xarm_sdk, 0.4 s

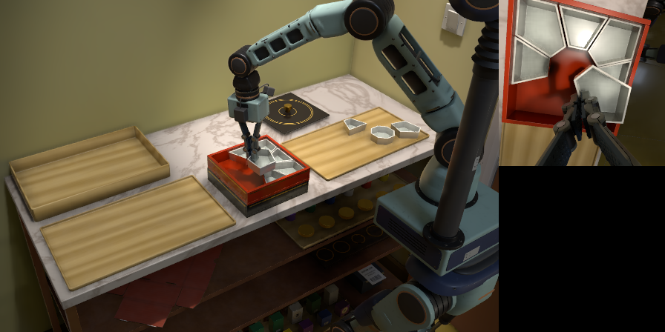R 469 282 956, -8 -4 -100, -88 -46 9, 2. Base. Camera -617 995 1830, 69 -44 -58, -54 -84 1
arm.set_servo_cartesian([469.3, 282.4, 956.5, 174.9, -0.2, -62.3])
arm.set_gripper_position(11)
base.move(0.0, 0.0, 0.0)

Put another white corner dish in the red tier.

arm.set_servo_cartesian([454.8, 322.1, 950.0, 175.0, 0.1, -66.2])
arm.set_gripper_position(0)
base.move(0.0, 0.1, 0.0)
